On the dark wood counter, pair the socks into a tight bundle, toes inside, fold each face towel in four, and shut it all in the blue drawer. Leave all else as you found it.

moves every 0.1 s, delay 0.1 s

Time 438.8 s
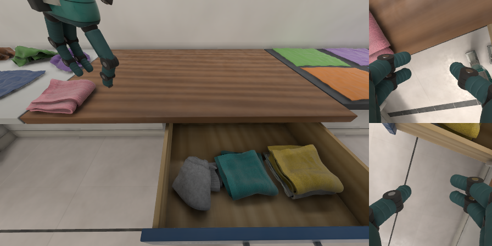C545 R625546279477596513465479591048t500467646i512532647m488532647e640484197 L453530315482598509588520458048t500533645i512468646m488468646e398458279 E500545

L466508522500487501500
L467510522501486501500
L468511523501486501500
L471511521500488501500
L475511519500490501500
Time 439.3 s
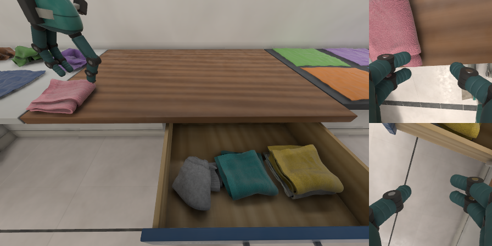C545 R625546279477596513465479591048t500467646i512532647m488532647e640484197 L433536328478598503596522484048t500533645i512468646m488468646e394461276 E500545

L480509516501492501500
L483508513501493500500
L488506510501495500500
L492504507500497501500
L496502503
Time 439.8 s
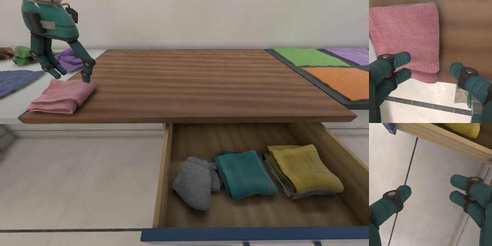C545 R625546279477596513465479591048t500467646i512532647m488532647e640484197 L425539334478597501597522495048t500533645i512468646m488468646e394463276 E500545

L499501501500499500500
hold
hold
L500501501
L498503502
L496506504
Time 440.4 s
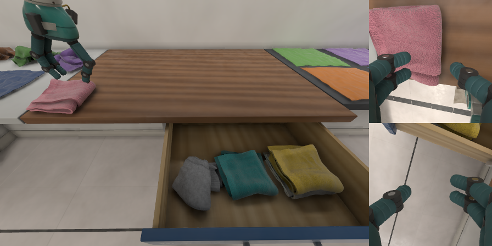C545 R625546279477596513465479591048t500467646i512532647m488532647e640484197 L425540335477597501597523496048t500533645i512468646m488468646e395464277 E500545

L495509505500499500500
L495511506
L495513506501499500500
L497514504501499500500
L498514502500499500500
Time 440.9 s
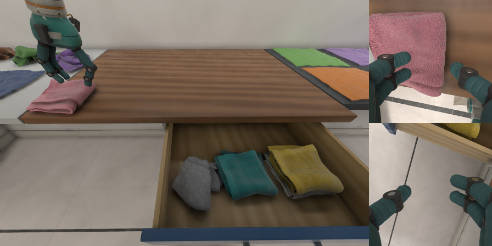C545 R625546279477596513465479591048t500467646i512532647m488532647e640484197 L422546338477597501597523498048t500533645i512468646m488468646e396468278 E500545

L499513501
L499512500
L500510500
L500508500
L500506500
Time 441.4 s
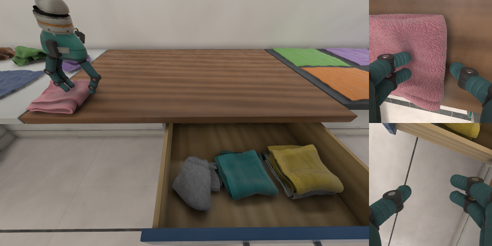C545 R625546279477596513465479591048t500467646i512532647m488532647e640484197 L422552338477597501597523498048t500533645i512468646m488468646e398470278 E500545

L500504500
hold
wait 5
L500501500
hold
L500502500
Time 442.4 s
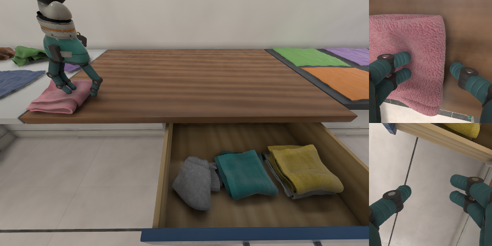C545 R625546279477596513465479591048t500467646i512532647m488532647e640484197 L422554338477597501597523498048t500533645i512468646m488468646e398471278 E500545

L499502500
L499502500
L499502500
hold
hold
L499502500500499500500t500495500i500504500m500504500
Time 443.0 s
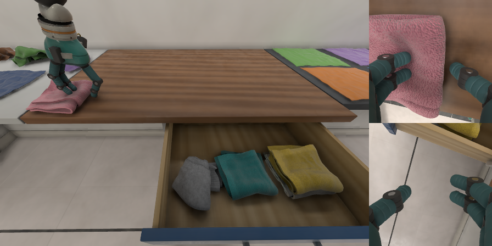C545 R625546279477596513465479591048t500467646i512532647m488532647e640484197 L421554338477597501597523498047t500533645i512468646m488468646e398472278 E500545

L498502500500499501500
L498502500500499503500i500504500m500504500
L498501500500499504500t500496500i500504500m500504500
L497501500500500504500t500496500i500504500m500504500
L497502500500500504500t500496500i500504500m500504500
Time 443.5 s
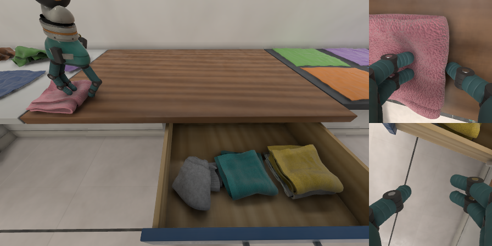C545 R625546279477596513465479591048t500467646i512532647m488532647e640484197 L421554338473596501596527500038t500527645i512473646m488472646e399472279 E500545

L497501500500500504500t500496500i500504500m500504500
L497501500500500504500t500496500i500504500m500504500
L497502500500500504500t500496500i500504500m500504500
L497501500500500504500t500496500i500504500m500504500
L496501500500500504500t500496500i500504500m500504500
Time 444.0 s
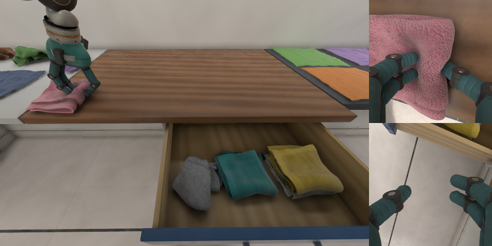C545 R625546279477596513465479591048t500467646i512532647m488532647e640484197 L419554338467594501594533499027t500522645i512478646m488477646e400472280 E500545

L497501500500500503500i500504500m500504500
L497501500500500503500t500496500i500504500m500504500
L497502500500500504500i500504500m500505500
L498502500500500504500t500496500i500504500m500505500
Lt500496500i500504500m500505500
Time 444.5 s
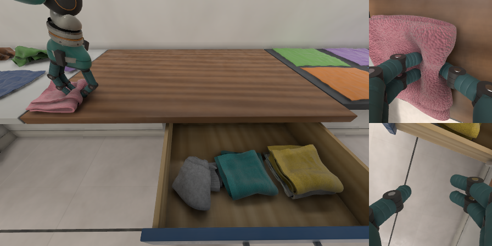C545 R625546279477596513465479591048t500467646i512532647m488532647e640484197 L417555338461592501592539499019t500518645i512482646m488481647e402472280 E500545

Lt500496500i500505500m500506500
Lt500495500i500505500
Lt500495500i500506500m500507499
Lt500500499i500507499m500508499
L499502500t500501500i500508499
Li500508499m500503499
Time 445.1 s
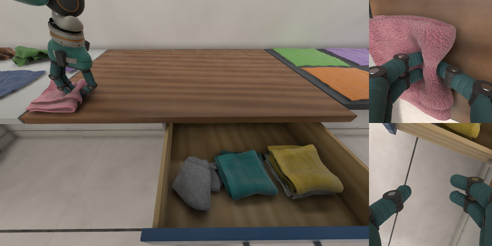C545 R625546279477596513465479591048t500467646i512532647m488532647e640484197 L417555338459591501591541499014t500515646i512484648m488484648e403472281 E500545

Lt500499500i500508499
Lt500495498i500506497m500507497
Lt500490496i500509495m500511496
L500500500t500485494i500513494m500514495
L500499500m500514495
L501499500
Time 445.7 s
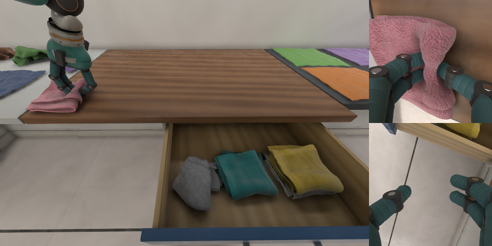C545 R625546279477596513465479591048t500467646i512532647m488532647e640484197 L417554338459591501591541500009t500514645i512488647m488488647e402472281 E500545

L501499500
L501498500
L500498500
L500498500
hold
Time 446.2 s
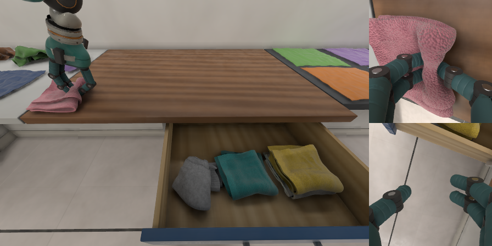C545 R625546279477596513465479591048t500467646i512532647m488532647e640484197 L417553338460591501591540499008t500514645i512488647m488489647e402471281 E500545

hold
L500499500
L501495500500500501500
L503490500500501502500
L506483499500502503500
L509477499500502504500
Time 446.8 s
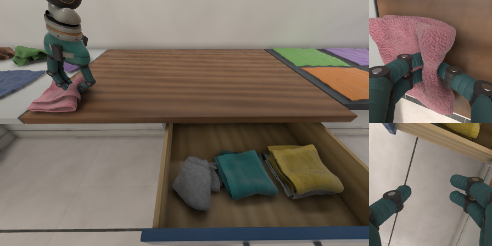C545 R625546279477596513465479591048t500467646i512532647m488532647e640484197 L418551338458591501591542499008t500514645i512489647m488489647e402470281 E500545

L513473498499503504500
L517471497499506504500
L522470496500508503500
L525471495500509501500
L528474494500510501500
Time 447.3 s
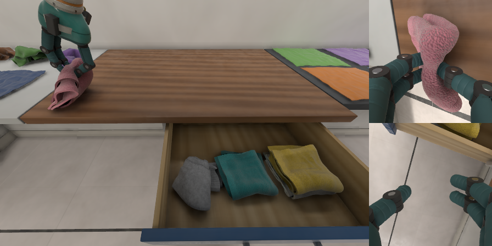C545 R625546279477596513465479591048t500467646i512532647m488532647e640484197 L425536337453588505588547491008t500514645i512489647m488489647e404462282 E500545

L530476493500510501500
L532481493500510501500
L533485493500511500500
L533488491499512500500
L533491490499514500500
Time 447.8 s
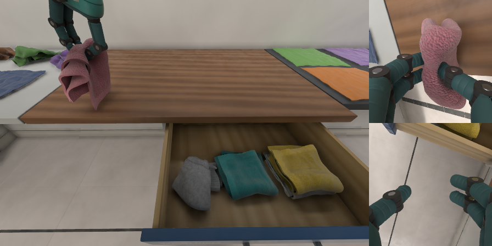C545 R625546279477596513465479591048t500467646i512532647m488532647e640484197 L442524334454588515584548474008t500514645i512489647m488489647e409456284 E500545

L534492490499515500500
L535493490499514499500
L536494489500514499500
L537495488500515500500
L536497488499514500500
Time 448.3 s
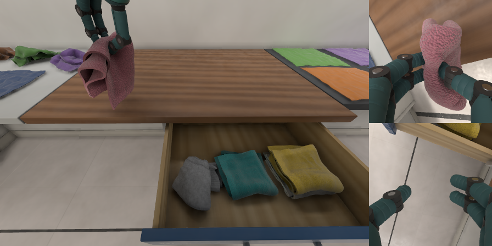C545 R625546279477596513465479591048t500467646i512532647m488532647e640484197 L463520328461588526573547451007t500514645i512489647m488490647e419453288 E500545

L535498488499514499500
L535499487499514499500
L535500486500513499500
L534501486499512499500
L534501486499511499500
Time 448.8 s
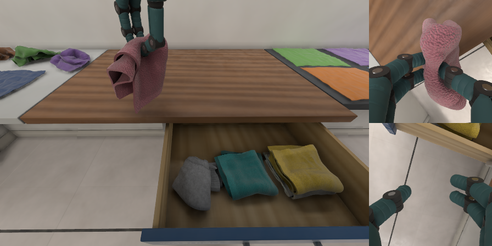C545 R625546279477596513465479591048t500467646i512532647m488532647e640484197 L481519321469589534560546435007t500514645i512489647m488490647e427453290 E500545

L534501485499511499500
L533502484499512500500
L529503485499511500500
L526504487499509499500
L521503489499507499500
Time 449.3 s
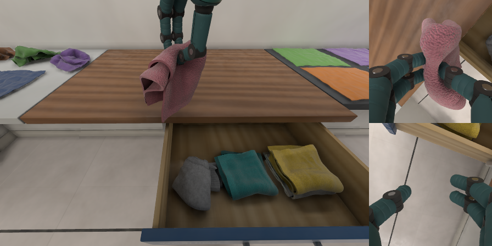C545 R625546279477596513465479591048t500467646i512532647m488532647e640484197 L499520313477590538545545423007t500514645i512489647m488490647e439453291 E500545

L517502491500506500500
L513502494500505500500
L508502496
L504501498500502499500
L501500499
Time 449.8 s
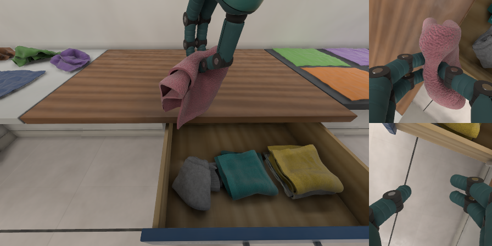C545 R625546279477596513465479591048t500467646i512532647m488532647e640484197 L507521309481590539538544418007t500514645i512489647m488490647e445454291 E500545

hold
hold
hold
hold
L500500500500500501500
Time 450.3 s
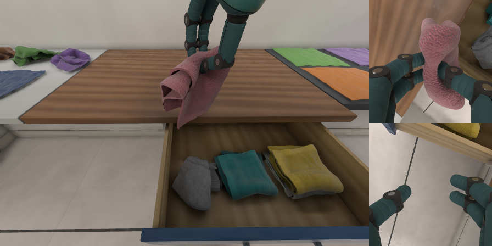C545 R625546279477596513465479591048t500467646i512532647m488532647e640484197 L508521309483590540537543418007t500514645i512489647m488490647e445454291 E500545

hold
hold
hold
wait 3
L503501498500501500500
L506501496500502500500
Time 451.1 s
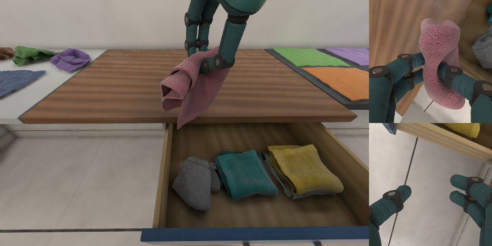C545 R625546279477596513465479591048t500467646i512532647m488532647e640484197 L508521309482590540537544418007t500514645i512489647m488490647e445454291 E500545

L510502493499504500500
L514503491499505500500
L518505488500506500500
L521507487500507500500
L521509487499508500500
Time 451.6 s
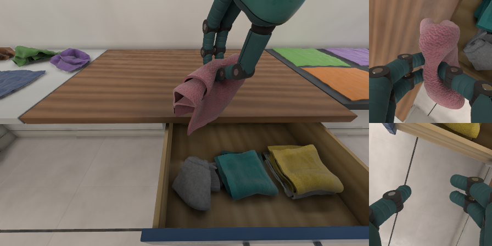C545 R625546279477596513465479591048t500467646i512532647m488532647e640484197 L517524303486590541529543415007t500514645i512489647m488490647e453456291 E500545

L521509488499508500500
L521510489500508500500
L521510490500508500500
L520511490500507500500
L520512491501507500500
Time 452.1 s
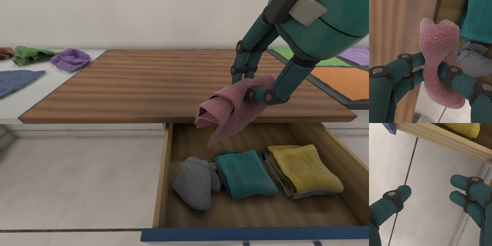C545 R625546279477596513465479591048t500467646i512532647m488532647e640484197 L527528298491590542517543411007t500514645i512489647m488490647e460458289 E500545

L521514491501508500500
L522515491502508500500
L521516491502507500500
L518517493502507500500
L515518497504506500500
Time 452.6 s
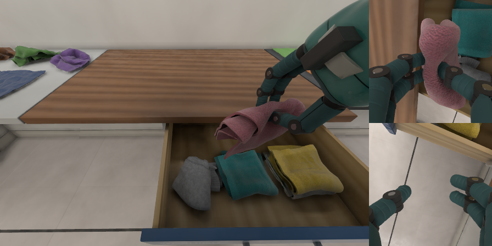C545 R625546279477596513465479591048t500467646i512532647m488532647e640484197 L538536293497589545505545411007t500514645i512489647m488490647e470463286 E500545

L511520500507504500500
L508522506510502500500
L507522511512501500500
L504520515513501500500
L501519518513500500500
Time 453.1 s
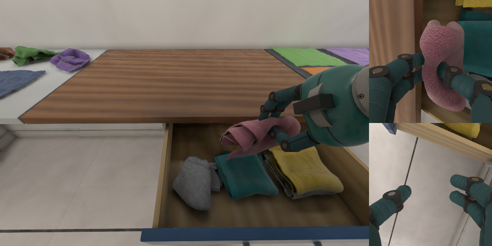C545 R625546279477596513465479591048t500467646i512532647m488532647e640484197 L544549298499579561500561421007t500513645i512489647m488490647e480470281 E500545

L500516519512500500500
L500515515511501500500
L500516503505500500500
L500517489499500500500
L500517482495500500500
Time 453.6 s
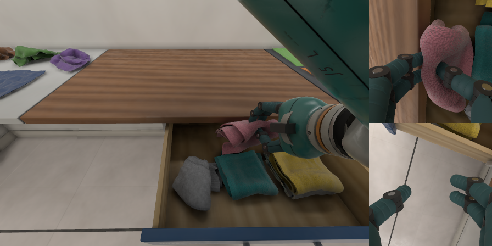C545 R625546279477596513465479591048t500467646i512532647m488532647e640484197 L544557303498570571500571430007t500513644i512489647m488490647e483475278 E500545

L500517480494500500500
L500515482494500500500
L500513484494500500500e498511498
L500510487494500500500
L500508490495500500500
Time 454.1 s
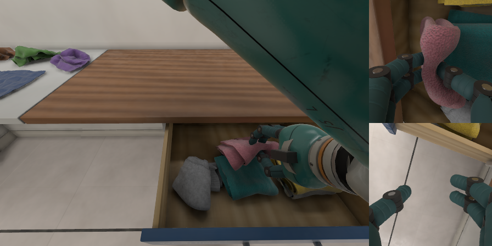C545 R625546279477596513465479591048t500467646i512532647m488532647e640484197 L544566292499578563501563422007t500513645i512489647m488490647e484482276 E500545

L500506492
L500504494498500500500
hold
hold
hold
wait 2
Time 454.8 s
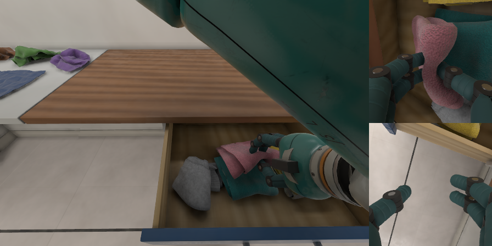C545 R625546279477596513465479591048t500467646i512532647m488532647e640484197 L544567290499580560501560420007t500514645i512489647m488490647e484483276 E500545

hold
L500501499
L501502497499501500500
L501504495497501500500
L500505493496500500500
L500507493495500500500
L500509493494501500500
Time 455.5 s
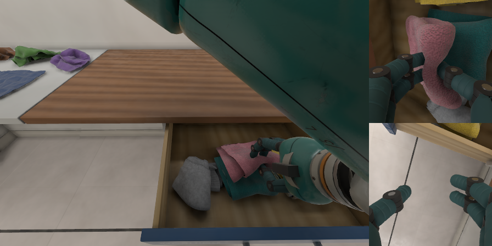C545 R625546279477596513465479591048t500467646i512532647m488532647e640484197 L544569287499583556501556417007t500514645i512489647m488490647e483484276 E500545

L500510494494501499500
L501510495495500499500
L500510497495500500500
L500509498494500500500
L500507499495500500500
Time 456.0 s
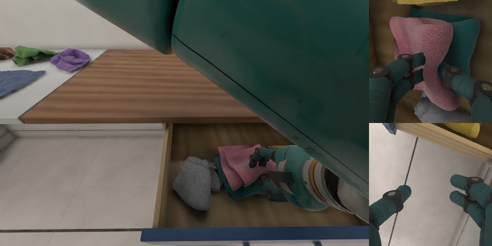C545 R625546279477596513465479591048t500467646i512532647m488532647e640484197 L544575284500588547500547412007t500514645i512490647m488490647e482487276 E500545

L500506499496500500500
L500505500
L500504500499500500500
L501502500499501500500
hold
